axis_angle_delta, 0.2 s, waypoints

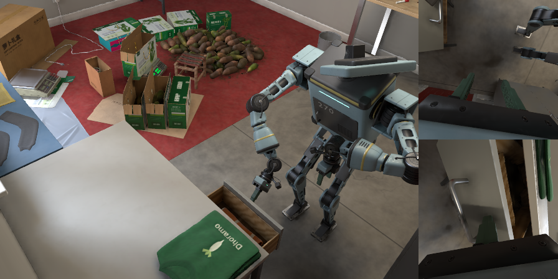R 632 -24 113, 78 11 -62, 62 -2 78, 0. L 387 178 276, 0 0 -100, -100 2 0, 60. Base. Camera 1551 682 1558, -49 -55 -68, -76 65 2

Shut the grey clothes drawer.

right position: -0.8 0.0 0.2; rotation: 0.02 -0.96 0.28 0.7
left position: 0.1 0.0 0.0
base: 1.2 0.0 0.0
